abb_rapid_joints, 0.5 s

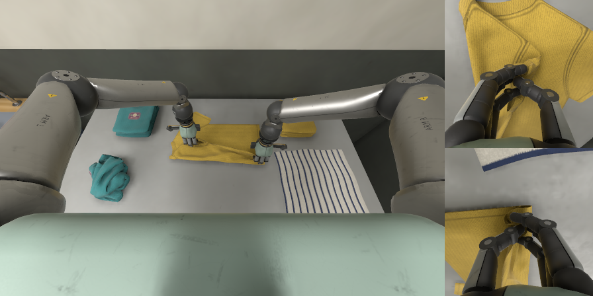R joints 84 31 -121 98 -57 -10 -24, 476 -181 835, 1 -1 -100, -100 2 -1, 0, tips 0 1 140, 23 -5 142, 0 15 149, -23 -3 142. L joints 82 22 -116 76 -60 -1 -35, 565 155 844, 0 0 -100, 100 -1 0, 0, tips 0 -1 140, 23 4 141, 0 -15 148, -23 3 142. Torso joints 839. Base. Head 0 60. Camera 123 -1 1548, 49 0 -87, 0 -100 0
T_ROB_R: MoveAbsJ [84.0,31.2,-121.3,97.6,-56.7,-10.1,-23.8], vmax, fine, tool0;
T_ROB_R: g_MoveTo 0.0;
T_ROB_R: Set_thumb [0.0,1.3,140.3];
T_ROB_R: Set_index [23.0,-5.1,141.6];
T_ROB_R: Set_middle [0.0,15.2,149.1];
T_ROB_R: Set_ring [-23.0,-3.4,142.4];
T_ROB_L: MoveAbsJ [82.2,22.1,-115.8,76.2,-60.1,-0.7,-35.2], vmax, fine, tool0;
T_ROB_L: g_MoveTo 0.0;
T_ROB_L: Set_thumb [0.0,-0.5,140.3];
T_ROB_L: Set_index [23.0,4.0,141.5];
T_ROB_L: Set_middle [0.0,-14.7,148.4];
T_ROB_L: Set_ring [-23.0,2.6,142.0];
Set_torso [839.1];
Set_base [0.0,0.0,0.0];
Set_head [0.0,60.2];

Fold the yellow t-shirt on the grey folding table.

T_ROB_R: MoveAbsJ [84.6,32.4,-120.8,99.9,-57.4,-10.1,-22.6], vmax, fine, tool0;
T_ROB_R: Set_thumb [0.0,13.8,132.3];
T_ROB_R: Set_index [23.0,-4.5,140.8];
T_ROB_R: Set_middle [0.0,-6.2,140.7];
T_ROB_R: Set_ring [-23.0,-4.8,140.6];
T_ROB_L: MoveAbsJ [84.3,25.0,-114.6,83.1,-62.3,-2.3,-32.1], vmax, fine, tool0;
T_ROB_L: Set_thumb [0.0,-13.4,132.3];
T_ROB_L: Set_index [23.0,4.1,141.5];
T_ROB_L: Set_middle [0.0,4.6,140.7];
T_ROB_L: Set_ring [-23.0,4.4,141.0];
Set_base [0.1,0.0,0.0];
Set_head [0.1,60.0];
